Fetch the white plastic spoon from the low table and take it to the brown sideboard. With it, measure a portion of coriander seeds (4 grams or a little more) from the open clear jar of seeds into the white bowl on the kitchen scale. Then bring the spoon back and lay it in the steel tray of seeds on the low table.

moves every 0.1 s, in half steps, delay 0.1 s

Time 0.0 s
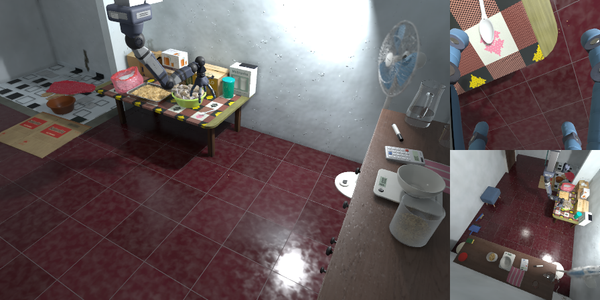C536 R464739744503600502483503401150t500414647i586500647m500586647r414500647e411698705

hold
B500498505
B501492517
B503484532
B504476548
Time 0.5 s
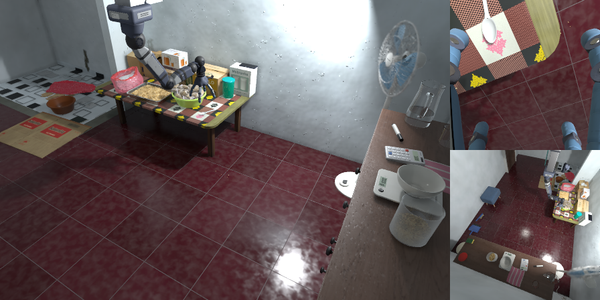C536 R464739747503600502488503401150t500414647i586500647m500586647r414500647e413698705

B506470560
B507466568
B507465571
B507465570
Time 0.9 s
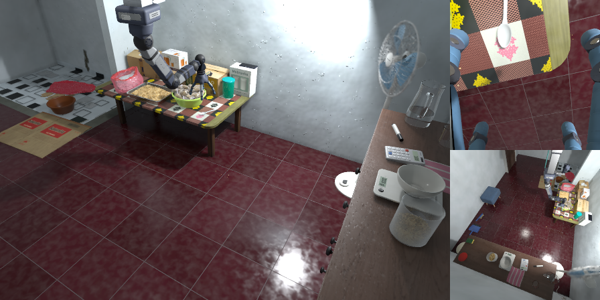C536 R463739758503600503507503400150t500414647i586500647m500586647r414500647e421698708

B506468565
B505473556
B504479544
B502486528
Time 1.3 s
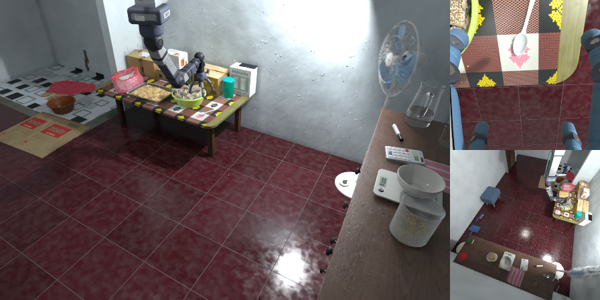C536 R460739768502600503524503403150t500414647i586500647m500586647r414500647e427698711

B501494512
hold
hold
hold
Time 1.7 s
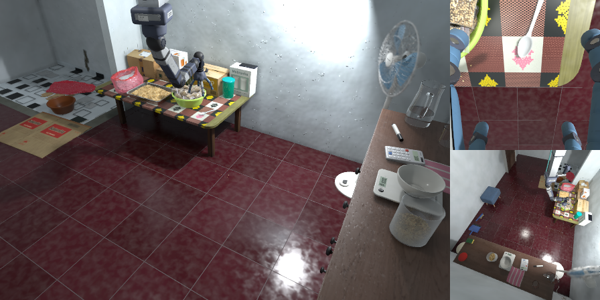C536 R459739769502600504526503403150t500414647i586500647m500586647r414500647e428698711

hold
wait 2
Ri502500499r498500499
Ri510500496r490500496
Ri517500491r483500491
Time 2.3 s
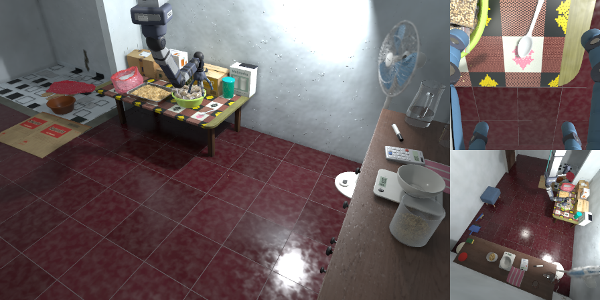C536 R459739769502600504526503403150t500414647i587500646m500586647r413500646e428698711

Ri515500492r485500492
Ri516500490r484500490
Ri514500489r486500489
Ri510500492r490500492
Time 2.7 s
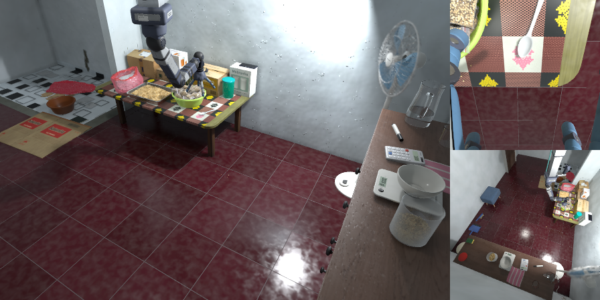C536 R459739769502600504526503403150t500414647i608500635m500586647r392500635e428698711

hold
hold
R500500502500490500500t500503500m500497500
R502502502500480500500t500507500m500493500
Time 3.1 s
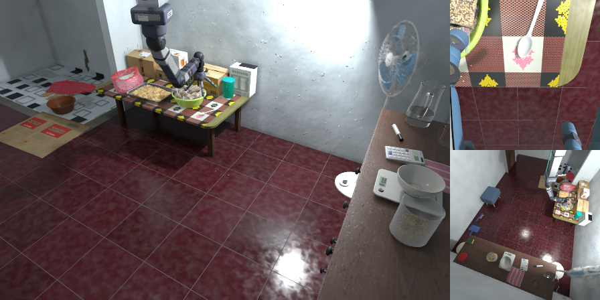C536 R459739769502600504526503404150t500414647i614500630m500586647r386500630e428698711

R505502503500466498500t500509500m500491500
R505504505498452498500t500510500m500490500
R506504507498442498500t500509500m500490500
R508504507498440498500t500507500m500490500
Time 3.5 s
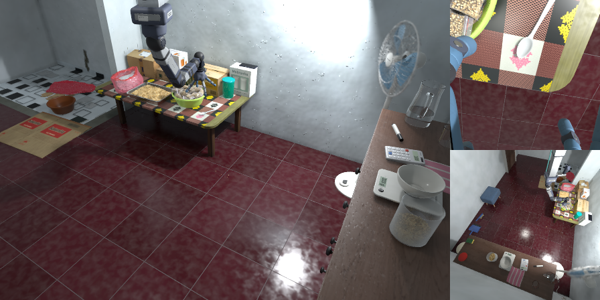C536 R460740770502600503553502415131t500426647i614500630m500574647r386500630e429697712

R507504505500440498500t500505500m500489500
R507504505500438498500t500505500m500489500
R506504507498438498500t500506500m500489500
R506504509498438498500t500507500m500489500
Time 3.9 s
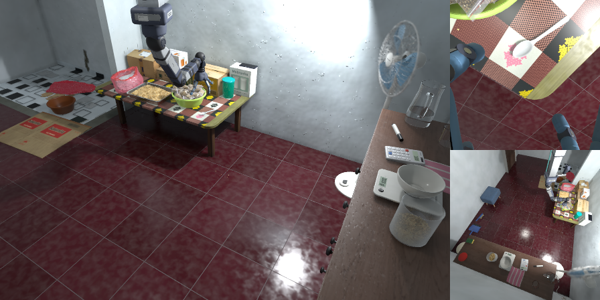C536 R462741771502600503585500447110t500434647i614500630m500560647r386500630e430696713

R508504508498438498500t500508500m500489500
R507504505500440498500t500508500m500489500
R507506505500440500500t500508499m500489496
R505506505498438500500t500508500m500489492
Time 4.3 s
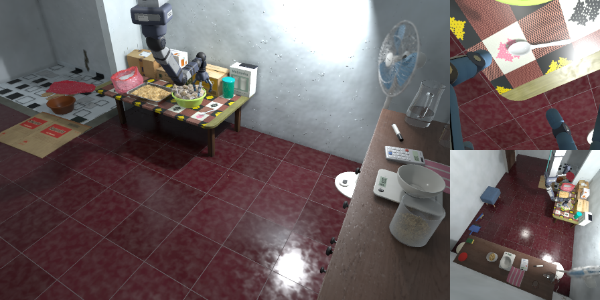C536 R463741773502600503599499490087t500444647i614500630m500547647r386500630e431695715

R506504507498438498500t500508500m500489489
R506502509500438498500t500509500m500490490
R508504507500438498500t500510495m500490493
R507504505498438500500t500510491m500490497
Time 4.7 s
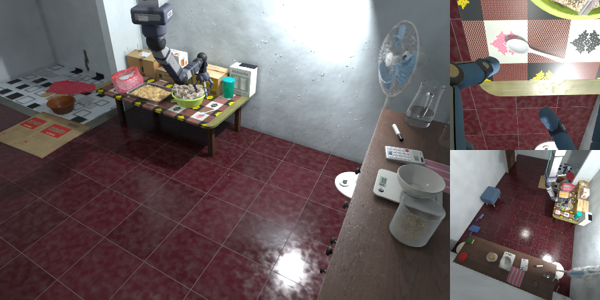C536 R465742774501600502594498535061t500455646i614500630m500533635r386500630e432694716

R508504507498440500500t500510489m500491499
R508504507500440498500t500510491
R508504507500438498500t500510495
R505506505498438500500t500508498
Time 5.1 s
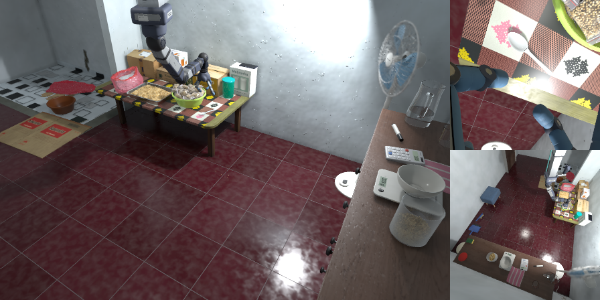C536 R466743775501600502569498573038t500469634i614500630m500523633r386500630e433693718

R506504507500438500500t500506499
R508504507500438500500t500504500
R507504505500438498500t500499499m500496498
R508504507498438498500t500502500m500499500
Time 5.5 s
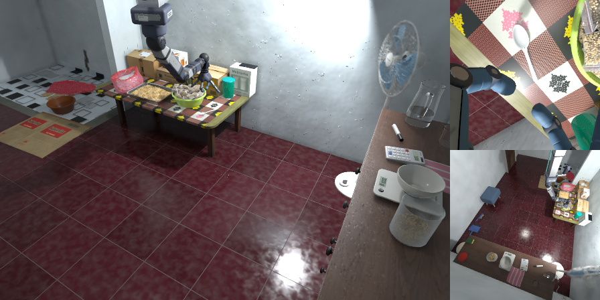C536 R468744777500600501529499596030t500476633i614500630m500522633r386500630e434692719

R506504507498440500500
R506504507500440500500m500502501
R508504507500438500500
R507504505500438500500m500501500
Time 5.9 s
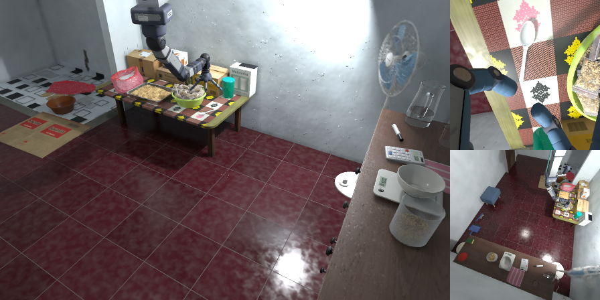C536 R469745778500600501484499599027t500478633i614500630m500522633r386500630e435690721

R508502507500442500500
R505504505500446500500
R503504505500458500500
R503502503500472500500
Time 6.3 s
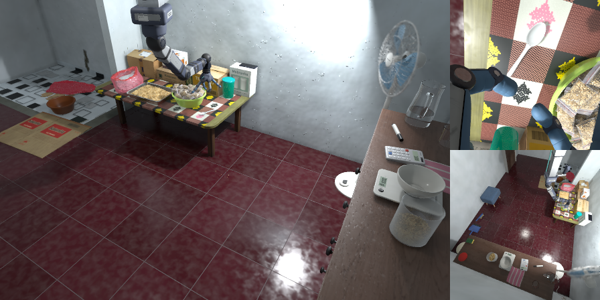C536 R470746779500600500446499584028t500478633i614500630m500522633r386500630e436689722

R502500502500486498500
hold
R500500500500500500500
hold
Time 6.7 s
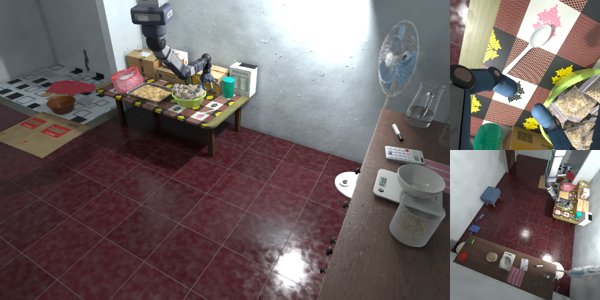C536 R471746779500600500438500579028t500478633i614500630m500522633r386500630e436688722

hold
hold
R500508498e500508500
R500520500e500520500
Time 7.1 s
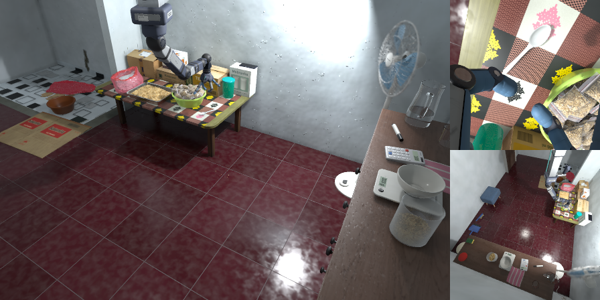C536 R471747779500600500438500579028t500478633i614500630m500522633r386500630e436689722

R500536500e500534500
R500546500e500542500
R500552500e500544500
R500550500e500544500
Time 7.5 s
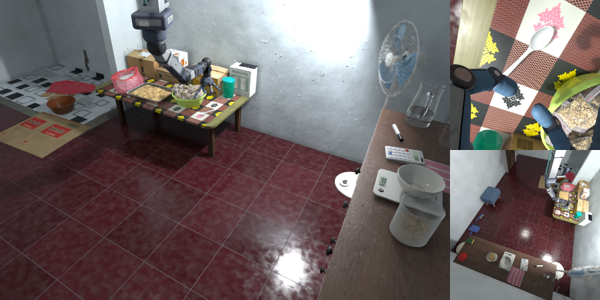C536 R471756779500600500438500579028t500478633i614500630m500522633r386500630e436697722

R500544500e500544500
R500540500e500544500
R500542500e500544500
R500544500e500544500
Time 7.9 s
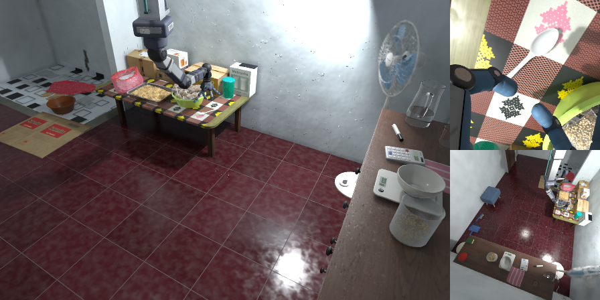C536 R471766779500600500438500579028t500478633i614500630m500522633r386500630e436706722

R500544500e500544500
R500542500e500544500
R500542500e500544500
R500536500e500542500
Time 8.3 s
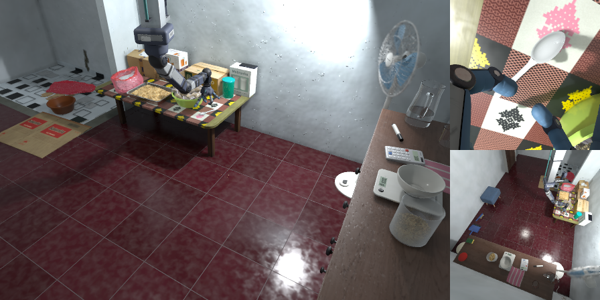C536 R471775779500600500438500579028t500478633i614500630m500522633r386500630e436716722

R500524500e500534500
Re500518500
hold
hold
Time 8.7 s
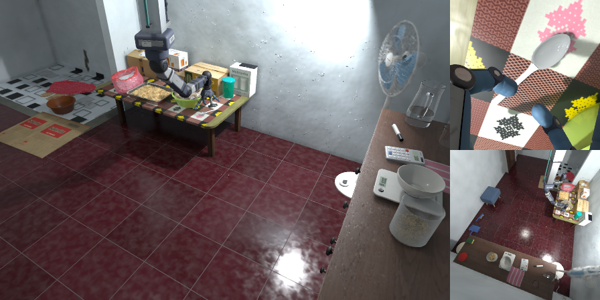C536 R471778779500600500438500579028t500478633i614500630m500522633r386500630e436720722

hold
hold
R500510500t500502500m500498500
R500520502500498500500t500502499m500497499
R503534503500496500500t500505497i498500502m500492496r502500501
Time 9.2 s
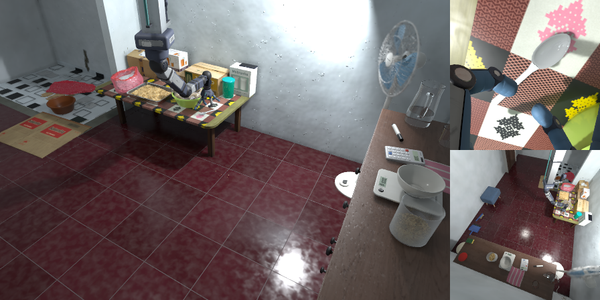C536 R471779779500600500438500579026t500479633i614500630m500521632r386500630e436720722

R505544505500496500500t500501500i501500499m500499500r499500499
R505546505500496500500t500503499i499500500m500496498r500500499
R503542505500496500500t500499501i501500499m500503502r496500496
R501532504i503500497
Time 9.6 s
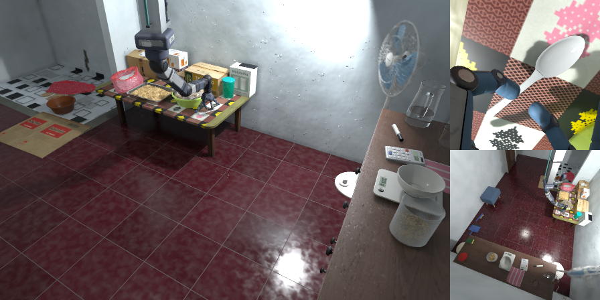C536 R472788780500600500436500577018t500482631i612500632m500517631r389500632e437718724

R500524502t500498501i503500498r496500496
R502520500i504500496m500501501
R500518500i502500498
R500514500
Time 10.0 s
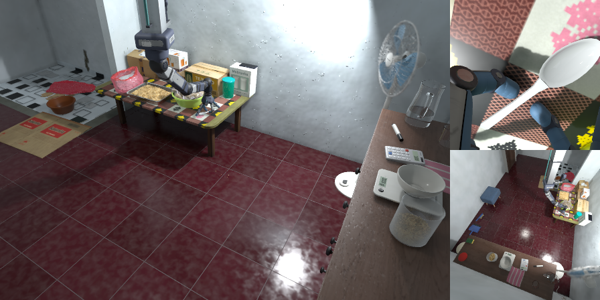C536 R472793781500600500435500576023t500480632i614500630m500520632r390500633e438717725

R500510500r495500495
Rr494500495
Rr494500494
Rt500499502m499501502
